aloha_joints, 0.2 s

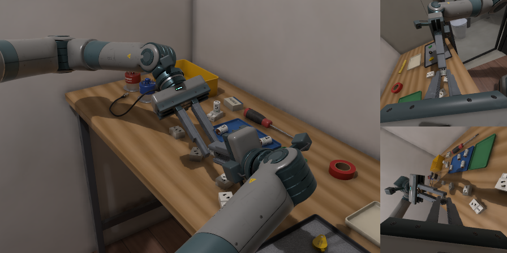R joints 65 -10 -52 55 -75 75 10, 587 314 931, -41 83 -39, 37 -24 -90, 20. L joints 13 75 -11 119 -80 46 -41, 572 342 924, 54 -64 -55, -83 -51 -22, 20. Torso joints 613. Camera 584 -402 1392, -7 87 -49, 100 8 1
[0.228, 1.303, -0.189, 2.080, -1.397, 0.804, -0.722, 0.15, 1.132, -0.175, -0.909, 0.960, -1.316, 1.313, 0.181, 0.15, 0.613]

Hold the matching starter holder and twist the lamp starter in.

[0.229, 1.301, -0.191, 2.079, -1.399, 0.805, -0.722, 0.00, 1.132, -0.175, -0.909, 0.959, -1.315, 1.314, 0.180, 0.00, 0.613]
